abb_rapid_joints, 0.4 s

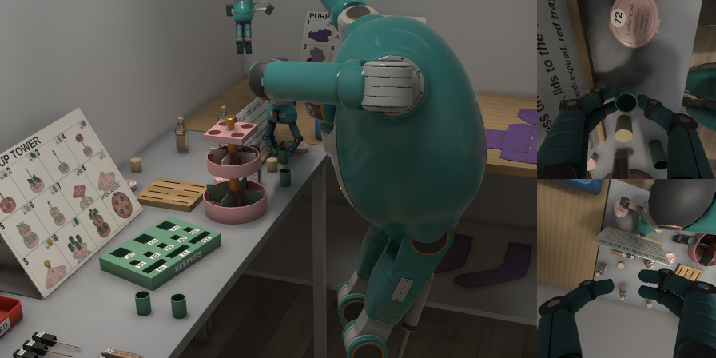R joints 96 100 -60 121 115 -100 -39, 342 -335 307, -1 0 -100, 5 100 0, 30, tips 0 -24 130, 12 23 131, -12 23 131. L joints 105 -15 -86 67 -92 77 -106, 249 -262 38, 0 0 -100, -88 48 0, 23, tips 0 22 145, 12 -19 147, -12 -18 146. Torso joints 469. Base. Camera 293 1791 914, 0 -91 -42, -100 2 -4
T_ROB_R: MoveAbsJ [95.8,100.0,-59.6,121.5,115.4,-99.7,-39.4], vmax, fine, tool0;
T_ROB_R: g_MoveTo 29.7;
T_ROB_R: Set_thumb [0.0,-24.1,129.6];
T_ROB_R: Set_index [11.5,22.7,131.1];
T_ROB_R: Set_middle [-11.5,22.7,130.6];
T_ROB_L: MoveAbsJ [105.0,-15.0,-86.0,66.9,-91.6,76.6,-105.8], vmax, fine, tool0;
T_ROB_L: g_MoveTo 23.2;
T_ROB_L: Set_thumb [0.0,22.1,145.2];
T_ROB_L: Set_index [11.5,-18.9,146.6];
T_ROB_L: Set_middle [-11.5,-17.6,146.4];
Set_torso [469.1];
Set_base [0.0,0.0,0.0];

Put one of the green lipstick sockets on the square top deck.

T_ROB_R: g_MoveTo 29.3;
T_ROB_R: Set_thumb [0.0,-24.0,129.9];
T_ROB_R: Set_index [11.5,22.3,131.5];
T_ROB_R: Set_middle [-11.5,22.5,130.7];
T_ROB_L: MoveAbsJ [106.8,-13.7,-84.2,68.7,-90.6,78.1,-105.2], vmax, fine, tool0;
T_ROB_L: g_MoveTo 7.0;
T_ROB_L: Set_thumb [0.0,12.1,142.2];
T_ROB_L: Set_index [11.5,-10.2,143.8];
T_ROB_L: Set_middle [-11.5,-10.9,144.7];
Set_base [0.1,0.1,0.0];
